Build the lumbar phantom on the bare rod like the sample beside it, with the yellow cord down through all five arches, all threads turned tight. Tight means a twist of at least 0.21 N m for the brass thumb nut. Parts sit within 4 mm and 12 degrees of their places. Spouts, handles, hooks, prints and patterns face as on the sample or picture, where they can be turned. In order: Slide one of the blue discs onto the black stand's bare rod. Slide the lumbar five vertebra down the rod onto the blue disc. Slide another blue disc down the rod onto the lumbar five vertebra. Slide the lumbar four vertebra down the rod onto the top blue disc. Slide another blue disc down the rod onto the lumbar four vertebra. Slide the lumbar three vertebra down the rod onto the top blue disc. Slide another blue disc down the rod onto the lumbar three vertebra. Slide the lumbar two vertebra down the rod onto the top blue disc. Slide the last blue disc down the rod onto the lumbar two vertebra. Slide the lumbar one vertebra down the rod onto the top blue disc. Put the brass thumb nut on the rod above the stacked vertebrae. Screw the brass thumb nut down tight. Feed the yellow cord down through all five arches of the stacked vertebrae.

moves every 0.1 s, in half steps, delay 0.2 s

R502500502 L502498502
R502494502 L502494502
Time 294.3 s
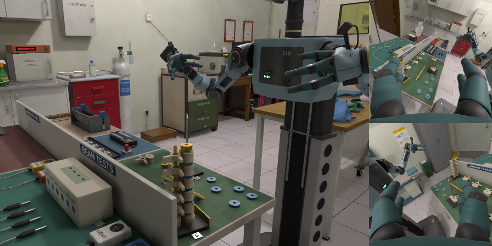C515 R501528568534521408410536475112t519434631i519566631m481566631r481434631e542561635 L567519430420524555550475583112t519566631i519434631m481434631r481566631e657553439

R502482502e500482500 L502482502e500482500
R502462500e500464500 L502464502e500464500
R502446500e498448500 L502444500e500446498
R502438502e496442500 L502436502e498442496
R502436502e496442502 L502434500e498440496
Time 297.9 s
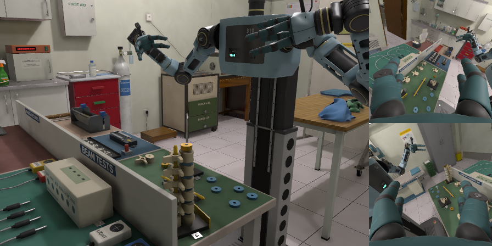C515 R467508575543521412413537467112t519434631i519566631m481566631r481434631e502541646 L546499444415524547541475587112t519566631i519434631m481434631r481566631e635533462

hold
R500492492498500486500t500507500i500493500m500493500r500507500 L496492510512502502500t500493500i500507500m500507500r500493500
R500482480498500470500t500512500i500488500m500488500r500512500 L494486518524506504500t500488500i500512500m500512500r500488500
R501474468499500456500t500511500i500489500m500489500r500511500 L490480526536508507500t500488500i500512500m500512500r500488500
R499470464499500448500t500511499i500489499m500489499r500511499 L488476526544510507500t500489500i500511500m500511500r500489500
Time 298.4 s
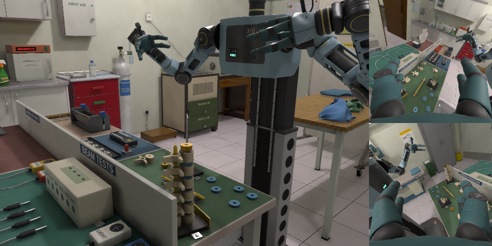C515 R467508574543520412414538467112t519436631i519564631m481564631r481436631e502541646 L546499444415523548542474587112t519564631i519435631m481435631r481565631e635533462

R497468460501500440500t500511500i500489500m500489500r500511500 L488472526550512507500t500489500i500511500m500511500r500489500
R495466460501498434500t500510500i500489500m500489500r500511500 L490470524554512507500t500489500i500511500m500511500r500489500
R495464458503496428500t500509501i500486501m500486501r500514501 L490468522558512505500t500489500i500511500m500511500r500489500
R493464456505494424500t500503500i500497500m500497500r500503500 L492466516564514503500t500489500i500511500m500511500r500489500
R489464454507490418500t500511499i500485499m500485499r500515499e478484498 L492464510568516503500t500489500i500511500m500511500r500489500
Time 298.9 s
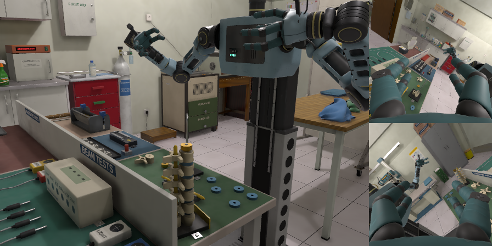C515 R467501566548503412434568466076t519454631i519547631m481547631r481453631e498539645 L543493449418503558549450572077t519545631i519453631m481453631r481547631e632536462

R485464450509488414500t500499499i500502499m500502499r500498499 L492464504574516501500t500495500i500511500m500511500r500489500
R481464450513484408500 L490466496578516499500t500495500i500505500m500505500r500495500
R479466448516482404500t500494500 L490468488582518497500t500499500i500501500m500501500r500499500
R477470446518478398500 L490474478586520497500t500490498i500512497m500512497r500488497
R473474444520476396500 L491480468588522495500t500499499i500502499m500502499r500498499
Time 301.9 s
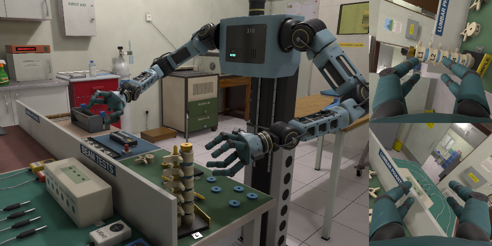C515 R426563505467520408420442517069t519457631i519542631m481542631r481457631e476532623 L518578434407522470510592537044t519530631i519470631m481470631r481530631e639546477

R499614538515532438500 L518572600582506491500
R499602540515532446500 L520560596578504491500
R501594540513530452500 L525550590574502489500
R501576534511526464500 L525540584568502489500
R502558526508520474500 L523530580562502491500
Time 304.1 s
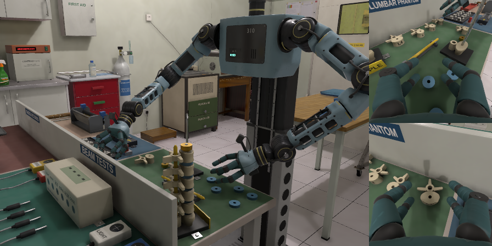C515 R426602518464559428411500545069t519457631i519542631m481542631r481457631e484543619 L527605475412544517519500598044t519530631i519470631m481470631r481530631e631529456

L494544496
L494538496
L496530500
L498522502
L498516502
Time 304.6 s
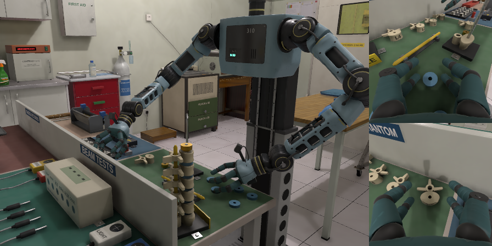C515 R426602518464559428411500545069t519457631i519542631m481542631r481457631e484543619 L526613475412543517519500598044t519530631i519470631m481470631r481530631e626533457

L500510502
hold
hold
R502500500 L502506500502500498500
Lm500499500r500501500
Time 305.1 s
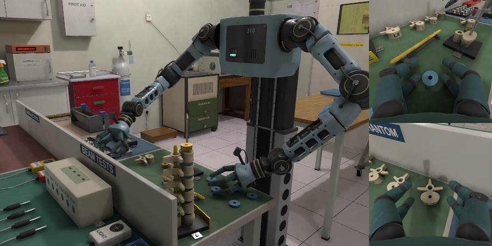C515 R426602518464559428411500545069t519457631i519542631m481542631r481457631e484543619 L525615475411543517519501598044t519530631i519470631m481470631r481530631e624535458

hold
hold
Lt500495500i500505500m500504501r500495500
hold
Lt500495500i500505500
Lt500494500i500505500m500505500r500495500
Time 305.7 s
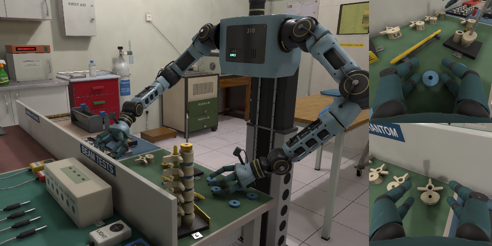C515 R426602518464559428411500545069t519457631i519542631m481542631r481457631e484543619 L525615474412543517519500598040t519528631i519472631m481471631r481529631e624535458

L502506504i500505500m500505500r500495500
Lm500506500r500495500
hold
hold
hold
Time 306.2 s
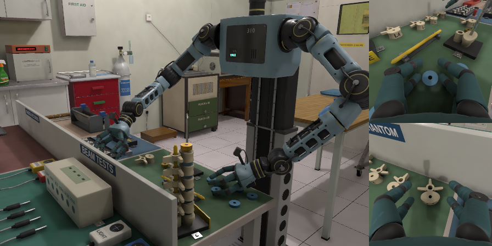C515 R426602518464559428411500545069t519457631i519542631m481542631r481457631e484543619 L525615474411543517519501598026t519521631i519479631m481472632r481524631e624535458

Lm500506499r500498500
Lm500508499
Lm500509499r500497500
Lm500511499
Lm500511499
L502502504m500511498r500497499
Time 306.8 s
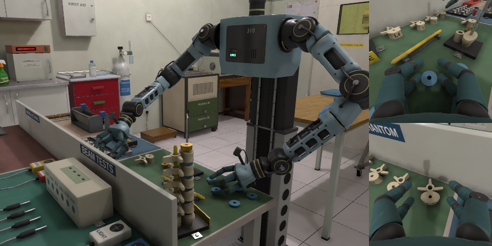C515 R426602518464559428411500545069t519457631i519542631m481542631r481457631e484543619 L525615474411543517519501598025t519520631i519479631m481474632r481522631e624535458

L500484506m500512498
L498458508
L486428512500498500500m500510498r500495499
L478412520500496500500
L470418528r500492499
L470428530502498502500m500508497r500491498
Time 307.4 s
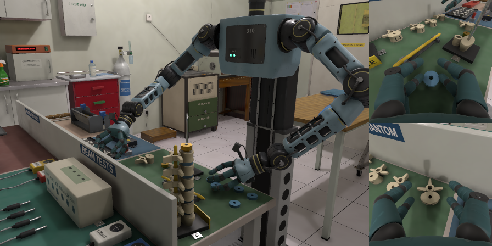C515 R426602518464559428411500545069t519457631i519542631m481542631r481457631e484543619 L524610475412544517519500598025t519520631i519479631m481479632r481525632e627532457

L472438526500498502500e547566589
L474442520500496502500r500490497
L468430519500492500500r500489497
L458414525498490500500r500488497
L449400531498490500500r500488497
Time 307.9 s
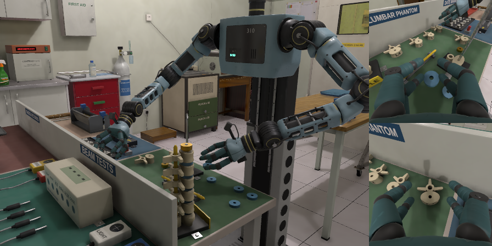C515 R426602518464559428411500545069t519457631i519542631m481542631r481457631e484543619 L518595481412544516517499598025t519520631i519479631m481480631r481525632e637541470

L445394533498490500500m500508498
L443392535500490502500r500487496
L443392537500490502500
L443392539500490502500r500487496
L443394543500492500500m500509497r500487496
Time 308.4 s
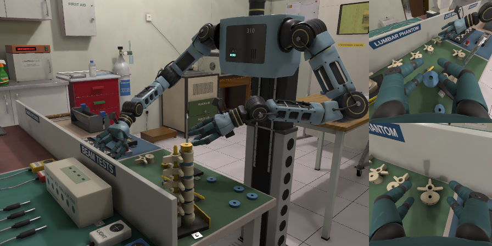C515 R426602518464559428411500545069t519457631i519542631m481542631r481457631e484543619 L507575487411544510511500599025t519520631i519479631m481479631r481523632e633555488

L433414551500490500500r500487496
L425438559500490500500r500487496
R502498500 L437468569500492502500m500511496r500487496
L459490571500494502500r500487496
L483502564e479506542
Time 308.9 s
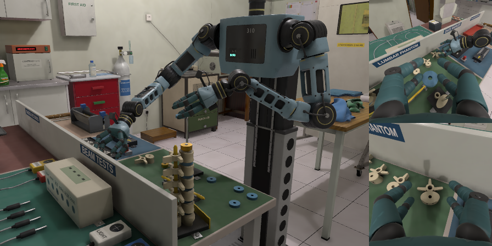C515 R426602518464559428411500545069t519457631i519542631m481542631r481457631e484543619 L493556497410544504504500600025t519520631i519479631m481477632r481522631e612563499

L497504550
L502502530m500512497r500486496
hold
Lm500513497
hold
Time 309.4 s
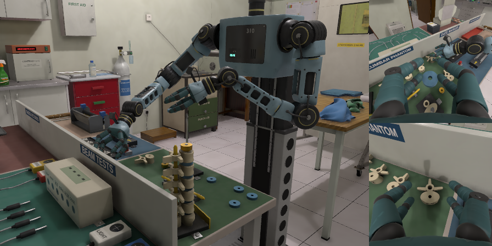C515 R426602518464559428411500545069t519457631i519542631m481542631r481457631e484543619 L488555509410544501501500600025t519520631i519479631m481477631r481522631e606565508

Lm500514496
Lr500486496
Lm500515496
hold
L506500498m500516495
hold
